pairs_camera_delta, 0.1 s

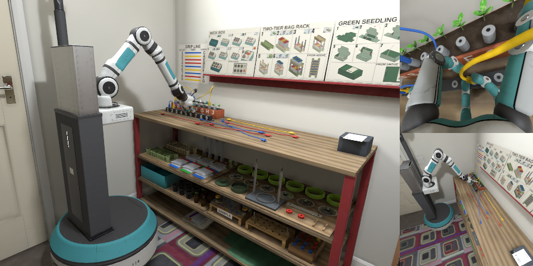R -50 -186 1901, 40 38 83, -22 92 -32, 19, tips 0 -19 132, 113 -37 129, 11 13 130, -11 13 131, -113 -36 129. Base. Camera 1173, 2 -96 -27

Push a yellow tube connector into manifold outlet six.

position x=+1 y=+6 z=-1 rotation rx=-0.3 ry=+0.0 rz=+0.1 grip=+2 thumb thumb_x=+0 thumb_y=+0 thumb_z=+0 index index_x=+0 index_y=+0 index_z=+0 middle middle_x=-20 middle_y=+3 middle_z=-7 ring ring_x=+20 ring_y=+3 ring_z=-8 little little_x=+0 little_y=+0 little_z=+0 | base forward=+0 left=+0 turn_left=+0.0
